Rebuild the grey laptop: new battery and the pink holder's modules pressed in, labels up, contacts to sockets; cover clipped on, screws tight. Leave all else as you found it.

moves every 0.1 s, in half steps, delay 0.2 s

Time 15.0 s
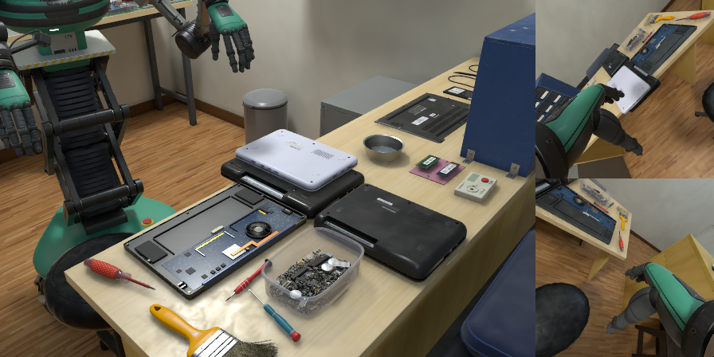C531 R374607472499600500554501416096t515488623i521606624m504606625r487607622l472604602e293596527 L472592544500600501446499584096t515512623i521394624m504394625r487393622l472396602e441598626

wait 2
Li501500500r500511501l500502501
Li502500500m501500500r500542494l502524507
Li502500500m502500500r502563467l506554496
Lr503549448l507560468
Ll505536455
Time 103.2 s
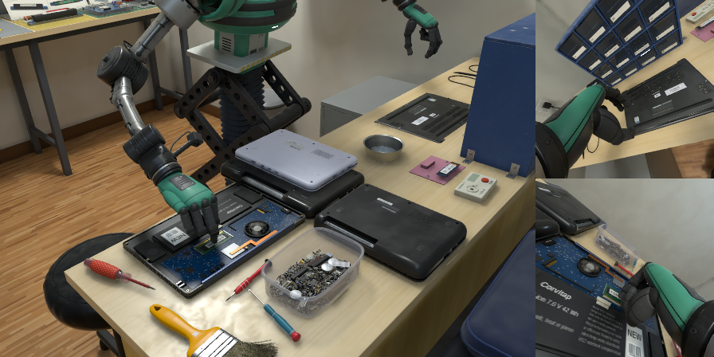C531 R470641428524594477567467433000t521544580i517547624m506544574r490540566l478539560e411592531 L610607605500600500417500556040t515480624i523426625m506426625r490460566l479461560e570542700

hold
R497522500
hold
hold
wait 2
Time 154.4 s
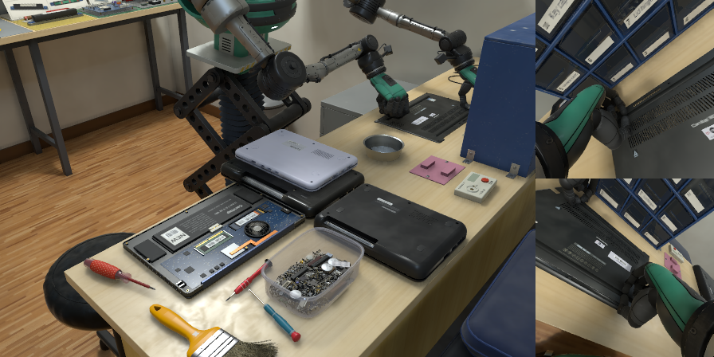C531 R588646572500600500571500430000t518536606i520553607m506544566r490540559l479540554e507597531 L650648584500600500428500570000t518464606i520447607m506456566r490459558l479460554e582584665

Lm500499498r499499499l500499499
Rr499501499l500501499
R500494500 L500494500
R500474500 L500474500
R501450498498500499500m500501499r500502499l500501500 L502448501498500499500
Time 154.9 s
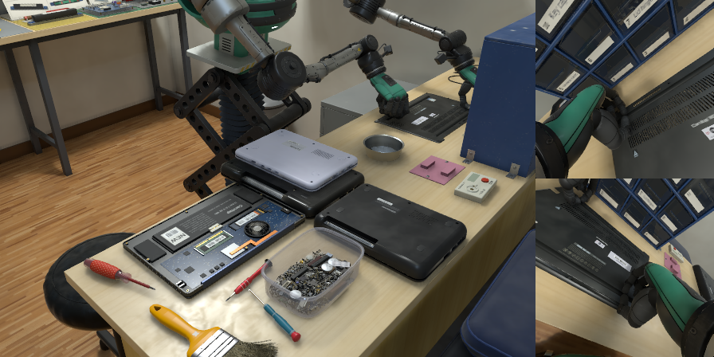C531 R588646572500600500571500430000t518536606i520553607m506545563r490541557l478541551e507597531 L650648584500600500428500570000t518464606i520447607m506456563r490458556l478458551e582584665

R500436500 L499432502
R498434499 L497430500498500499500
R497434495498498499500e511482486 L494432498498498499500
R488438480498494499500e502482468 L486436492500494500500
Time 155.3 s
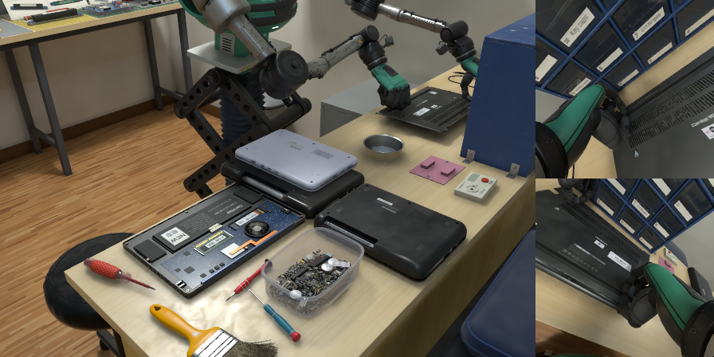C531 R588637572500600499571499430000t518537607i520553608m506545563r490543556l478542551e508595530 L650639584501600499428501570000t518463606i520447608m506455562r490458556l478458551e582581668

R476444457500488500500 L471442482500488500500
R465454436500482500500 L455450474500484500500
R457464419500478500500 L444460468500480500500
R454468411500476500500e434482410 L436466464500476500500
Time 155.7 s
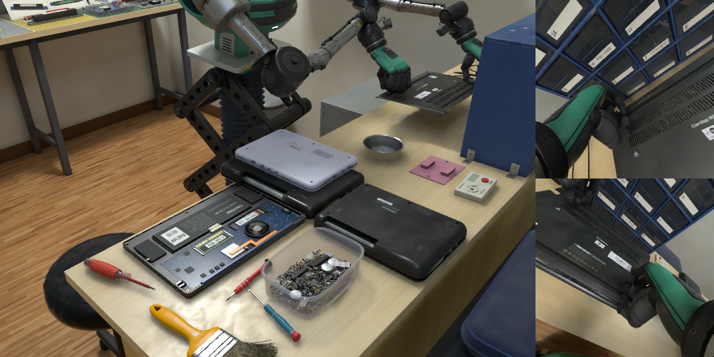C531 R586624567501600499574498433000t518537607i520553608m506546562r490543556l478542551e508592523 L647626582501600499425502566000t518463606i520447608m506455562r490458556l478458551e583578670

R454470411499476502500e425476411 L433470462500474500500
R455470412499476502500e420472420 L433470462502476501500
R457470414500476500500e414468428 L432470460500476503500
R458470412500476500500 L430470459499476502500
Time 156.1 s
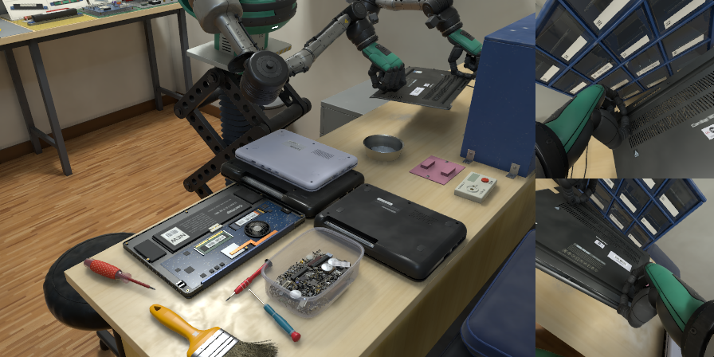C531 R576617550502600499584498446000t518537607i520553608m506546562r490543556l478542551e494589505 L635618575502600499415502553000t518463606i520447608m506455562r490458556l478458551e583580667

R458470412500476500500 L427470459500476500500
R459470413502474501500 L426470458502476501500
R461470415502474501500 L426470455502476501500
R463470419500476500500 L426470455500478503500
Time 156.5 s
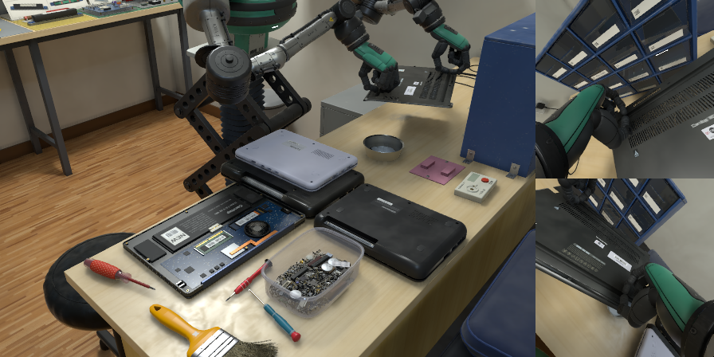C531 R567611531502600499592498462000t518536607i520553608m506546562r490543556l478542551e475581492 L620612567502600499407503537000t518463606i520447608m506455562r490458556l478458551e584583658

R465472423500478500500 L426470458500478503500e500506420
R470474432500480500500 L433474462502480501500
R477478446500484500500 L445480466502486501500
R488484464502490501500 L462488477502492501500
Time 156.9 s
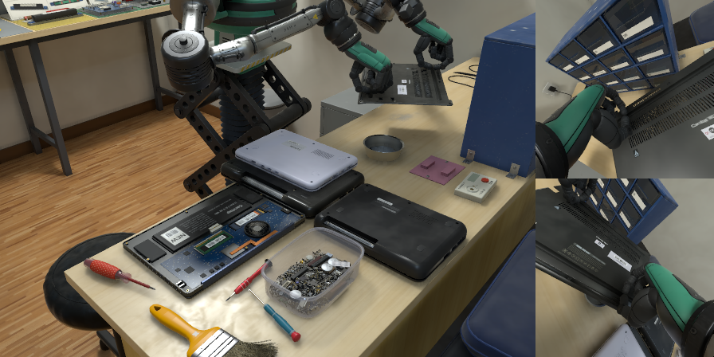C531 R559605514502600499598498479000t518536607i520553608m506546562r490543556l478542551e457571485 L605606558502600499402502520000t518463606i520447608m506455562r490458556l478458551e584586643

R496494486502494501500 L482494488502496501500
R501498498
hold
hold
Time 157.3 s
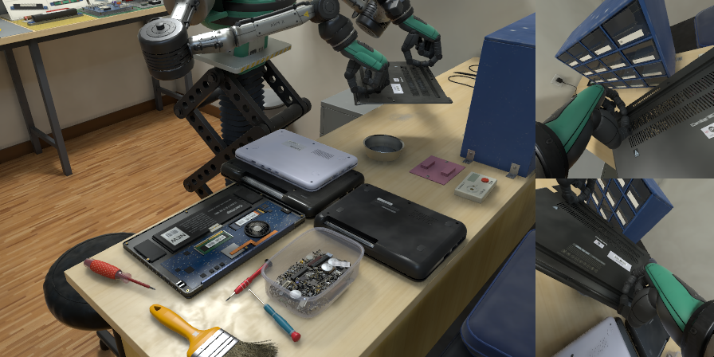C531 R555601505502600500599498487000t518536607i520553608m506546562r490543556l478542551e449565483 L598603553503600499401503511000t518463606i520447608m506455562r490458556l478458551e583587634

R502506504 L498506499e495510496
R502520504e507526501 L498520499502502501500e486538492
R503538503e507554501 L498540499e495550491
R503554503502500501500e509572502 L501554496e518538499
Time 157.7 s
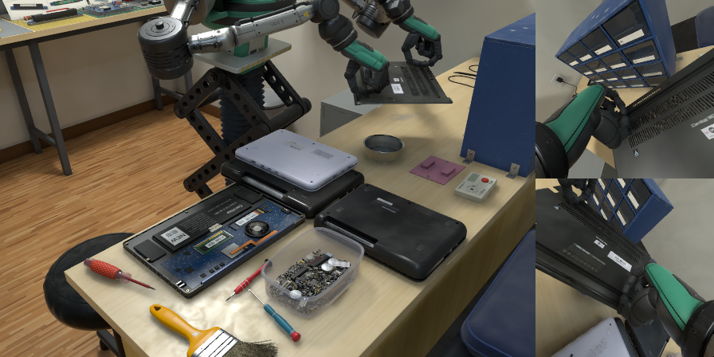C531 R555602505502600500599498488000t518536607i520553608m506546562r490543556l478542551e449565483 L598603553502600499401502511000t518463606i520447608m506455562r490458556l478458551e582587634

R503560503e509574502 L501558496502502501500e538520507
R503552503e508568499 L498550496e540514504
R502544504e510564498 L497542497e537516502
R501538506e510562498 L497538497e537514499
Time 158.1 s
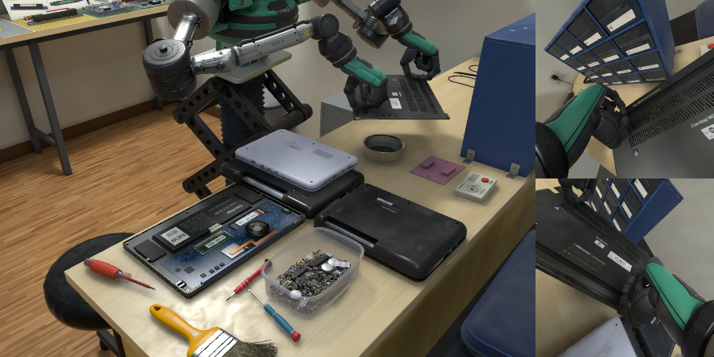C531 R555612505501600500599499488000t518536607i520553608m506546562r490543556l478542551e450578484 L598614553502600500401502511000t518463606i520447608m506455562r490458556l478458551e585595634

R501530506e511562496 L497530497500504500500e537512496
R502516504e513552497 Le531510494
R502502504e511530499 L497498497500502500500
R502494504498502499500
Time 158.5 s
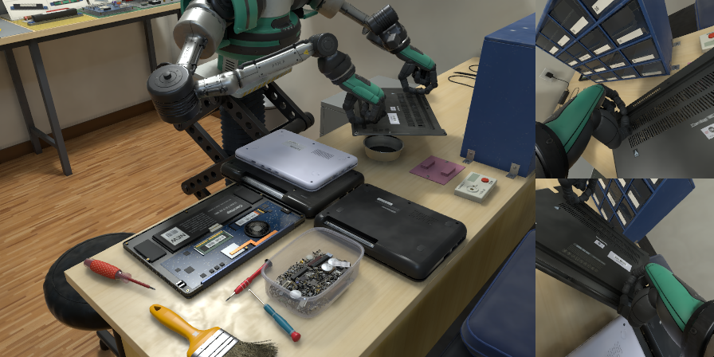C531 R555621505501600500599499488000t518536607i520553608m506546562r490543556l478542551e450590483 L598622553502600500401502511000t518463606i520447608m506455562r490458556l478458551e593599634

hold
hold
R502504504502500501500
Rt503512493 B500500498
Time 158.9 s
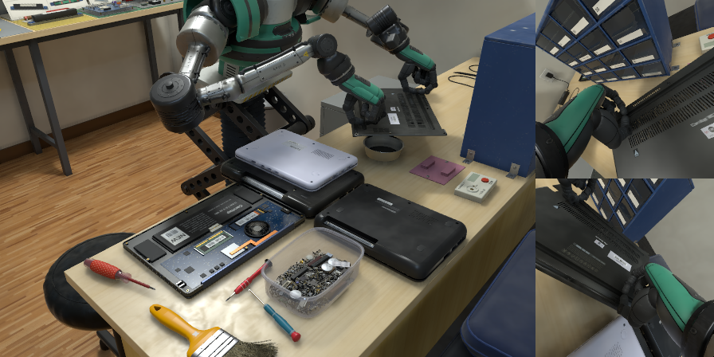C531 R555620505502600499599498487000t518536607i520553608m506546562r490543556l478542551e451594483 L598622553502600500401502511000t517463606i520446608m506455562r490458556l478458551e595599633

B500500491
B501500480
B501500469
R503502503 B501500459
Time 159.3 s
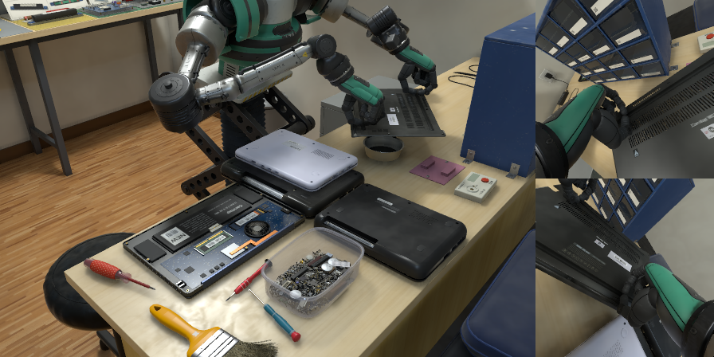C531 R554621504502600499599498487000t518536607i520553608m506546562r490543556l478542551e450594483 L597622552502600500401502512000t517463606i520446608m506455562r490458556l478458551e595599632

B502500450
B503501441
B502501434
B502500428
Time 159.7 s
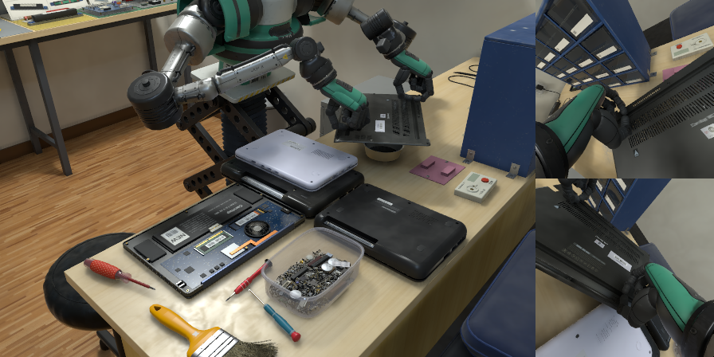C531 R542621496502600499597498475000t518536607i520552608m506546562r490543556l478542551e437594487 L591622539502600500403502523000t517463606i520446608m506455562r490458556l478458551e598599619

B503500423
B503500419
B503500418
B503500418
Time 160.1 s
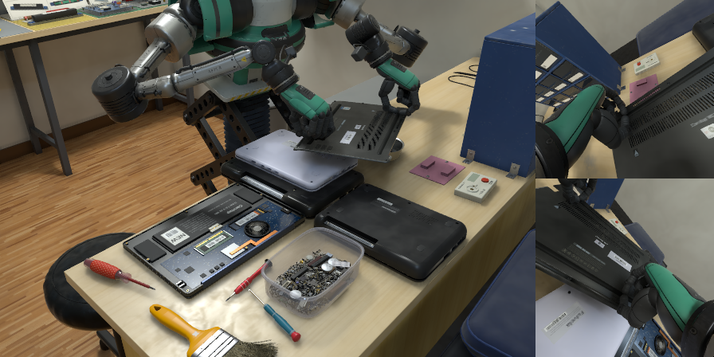C531 R520621486501600499590498456000t518536607i520553608m506546562r490543556l478542551e415594499 L576622518502600499410502543000t517463606i520446608m506455562r490458556l478458551e599599594

B503501419
B502501422
B502500426
B502500431
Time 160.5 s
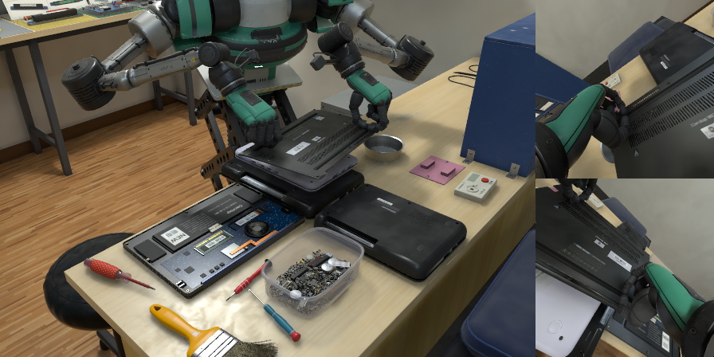C531 R491621480501600499577498436000t518536607i520553608m506546562r490543556l478542551e392594518 L554622497502600499422502563000t517463606i520446608m506455562r490458556l478458551e594599566

B502500438
B502500447
B502500456
B501501466
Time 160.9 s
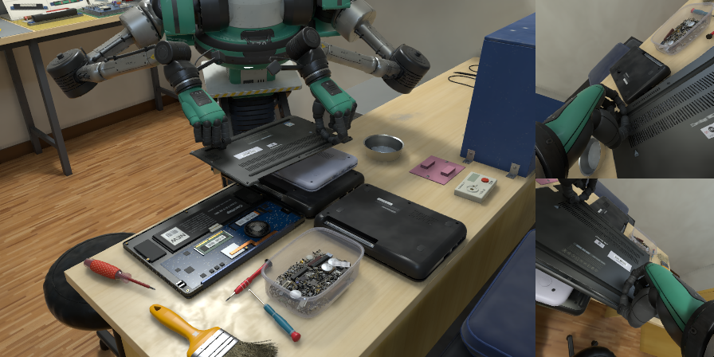C531 R466621480501600498562498421000t518536607i520552608m506546562r490543556l478542551e377594538 L531622485501600499437502578000t517463606i520446608m506455562r490458556l478458551e585599544

B501500476
B501500487
Lt502489493i501511493r500499499
hold
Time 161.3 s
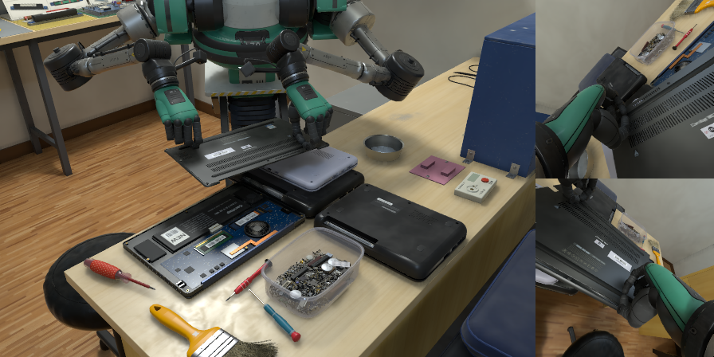C531 R454621482501600498553498415000t518536607i520552608m506546562r490543556l478542551e371594549 L519622480501600498445502584000t517463606i520446608m506455562r490458556l478458551e578599533

hold
hold
hold
R499500476501498498500 L489502481500500500500e496482486
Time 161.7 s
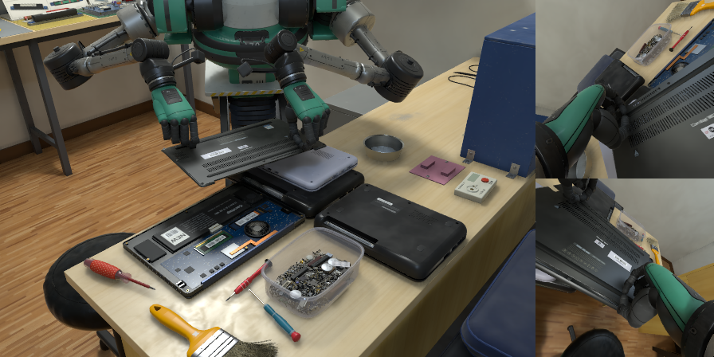C531 R453621483500600498553498415000t518536607i520552608m506546562r490543556l478542551e371594550 L518622480501600498446502584000t518463606i520446608m506455562r490457556l478458551e578599532

R493500448501494498500 L482502462500496500500
R486502422500492500500 L476500444502494501500
R483502409500490500500 L472500433503492500500
R482500401500488497500 L468500428502492501500
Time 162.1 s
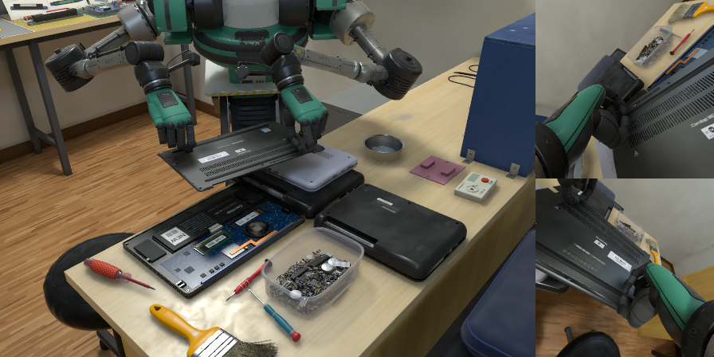C531 R451621476501600499555499417000t518536607i520552608m506546562r490543556l478542551e372594548 L516622475501600498443502582000t518463606i520446608m506455562r490457556l478458551e576597530

R482500401500488497500 L468500428500492500500
R484502402498488499500 L467500430500490500500
R485502401500488500500 L467500430500490500500e438472468
R487502402500490500500 L464500430500492500500e443458469
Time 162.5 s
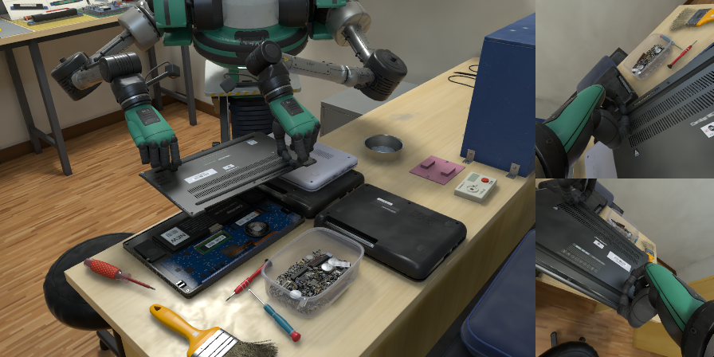C531 R446621455502600499562498421000t518536607i520552608m506546562r490543556l478542551e379597539 L511622459502600499437502577000t518463606i520446608m506455562r490457556l478458551e566595524

R489500409498490499500 L467500432500494500500e442456474
R492500424497490500500 L471498443499494502500e445466482
R497500443499492502500 L476498460499496502500
R504502470 L484500479
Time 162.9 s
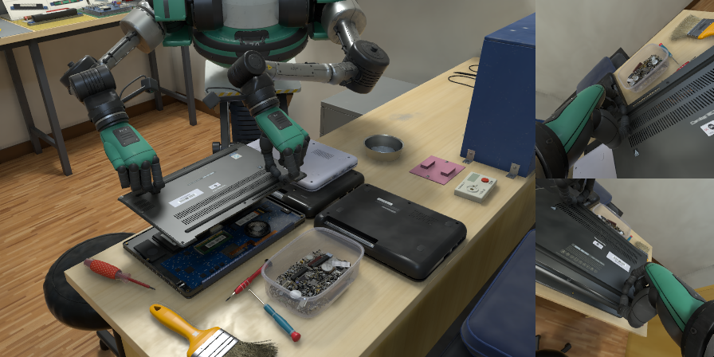C531 R441621435502600499568498426000t518536607i520552608m506546562r490543556l478542551e389596527 L506623445502600500431502572000t518463606i520446608m506455562r490457556l478458551e553587518

L491500492
hold
hold
R511514509 L496514502
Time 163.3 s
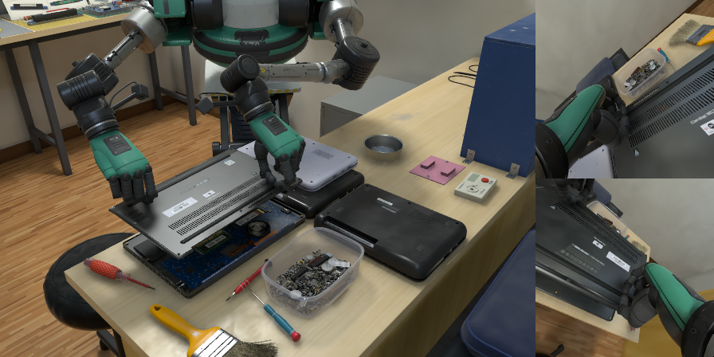C531 R439621429501600499570498428000t518536607i520552608m506546562r490543556l478542551e394593522 L504622441502600499429502570000t518463606i520446608m506455562r490457556l478458551e547585516

R511530512498502499500 L501530506
R510540513 L507540508499504502500
R510540513500502500500 L507540508
R509538515 L507538508499504502500
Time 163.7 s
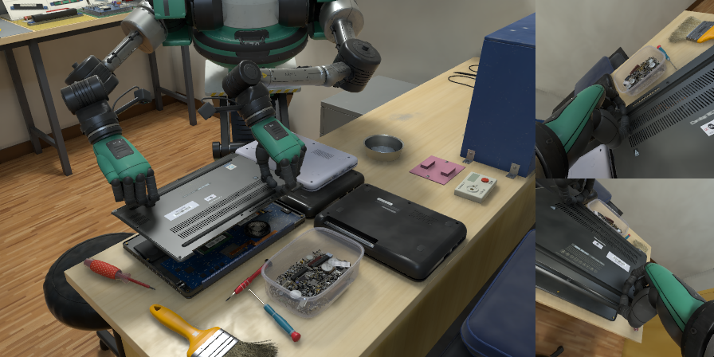C531 R440625431502600498569497428000t518536607i520552608m506546562r490543556l478542551e394595524 L505626442502600499429502571000t518463606i520446608m506455562r490457556l478458551e548586517

R508532512499502502500 L505530507500504500500
R507520508 L503518503
hold
R502500501 L499500502
